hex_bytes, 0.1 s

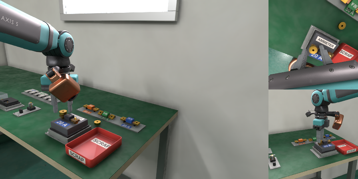R -244 270 586, 0 100 -1, 99 0 13, 38. Camera 359, 1 31 95, 100 -4 0

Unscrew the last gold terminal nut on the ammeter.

800800800800800800A85
